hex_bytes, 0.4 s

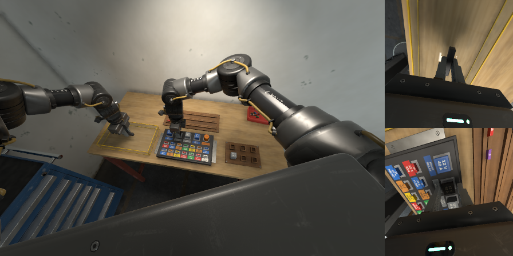R -79 621 391, 0 100 0, 16 0 99, 40. L -371 621 385, 0 100 0, 16 0 99, 13. Base. Head -14 56. Camera 656, 0 83 56, 100 0 0

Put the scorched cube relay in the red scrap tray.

7F880088A800800800A30800800800800800800FFF800800800800800
